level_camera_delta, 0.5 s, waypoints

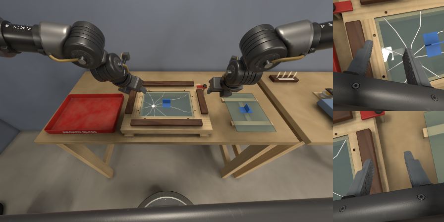R 225 384 438, 0 83 55, 100 0 -1, 49. L -128 377 445, 23 83 51, 91 0 -40, 49. Base. Head -2 50. Camera 520, 0 77 64, 100 0 0

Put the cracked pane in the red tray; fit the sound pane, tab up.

R598509494501500500500 L568496500501570499500 B500500500 E500500
